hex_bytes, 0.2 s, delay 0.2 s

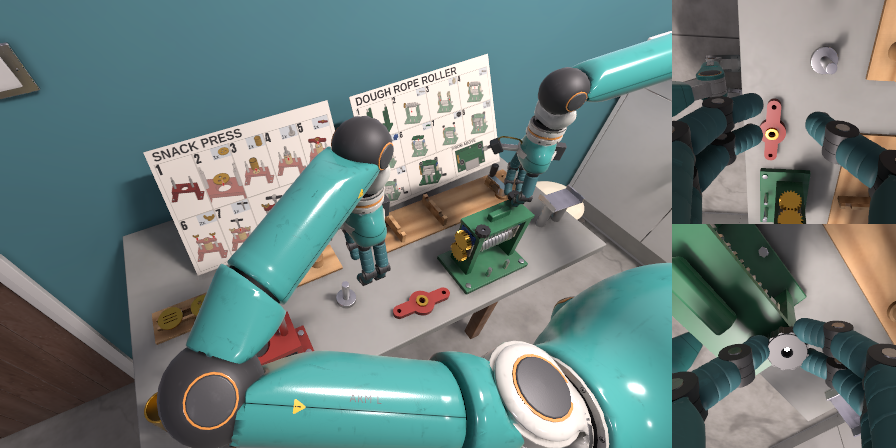R 352 559 552, -1 100 0, 18 0 98, 16, tips 0 -17 145, 12 14 146, -12 17 146. L 19 505 351, 0 100 -1, -41 1 91, 28, tips 0 23 145, 12 -22 147, -12 -22 147. Base. Camera 726, -4 75 66, 100 5 0

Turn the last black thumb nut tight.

80D8037F77F9804D17FEE800800800800800800800800800800800800800800800C6C800800800800800800800800800800800800
